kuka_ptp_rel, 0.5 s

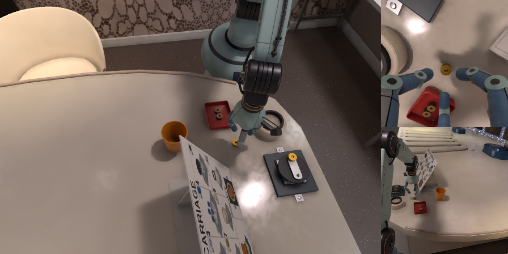R joints 26 25 97 4 53 64, 453 -222 75, 0 1 -100, -5 -100 -1, 40, tips 0 -28 147, 24 14 146, -24 14 146. Torso joints 302. Base. Camera 778 -492 723, -51 16 -84, 29 96 1

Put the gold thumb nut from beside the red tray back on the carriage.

PTP_REL {A1 0.95, A2 0.69, A3 1.45, A4 0.37, A5 -2.11, A6 -9.20}
